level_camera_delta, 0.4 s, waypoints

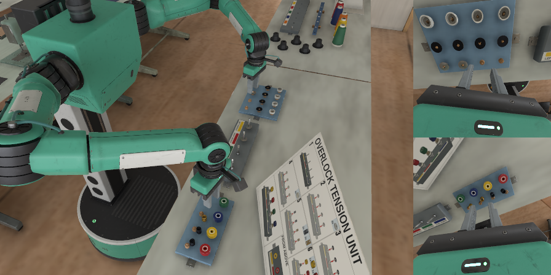R 0 687 467, 0 100 -1, -58 -1 -81, 27. L 182 763 1075, 0 100 0, -59 -1 -81, 37. Base. Camera 848, -1 70 71, 100 2 0

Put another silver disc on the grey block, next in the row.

R500499500 L513523554500500500500 B500500500
